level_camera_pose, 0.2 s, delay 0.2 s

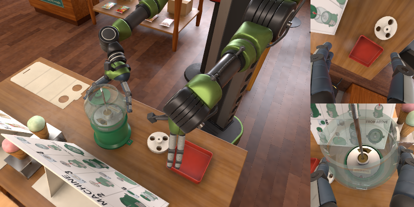R -164 557 497, -28 58 -77, -94 0 35, 126, tips 0 -83 141, 12 80 143, -12 80 143. L 59 567 348, -5 100 -4, 8 4 100, 126, tips 0 75 145, 12 -74 147, -12 -74 147. Base. Camera 1502, 0 75 67, 100 0 0
R459639374472558423406500535126t500500500i500500500m500500500 L515642337495600496508504600126t500500500i500500500m500500500 B500500500

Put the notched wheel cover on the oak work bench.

R459639374472558423406500535122t500540510i500470508m500470508
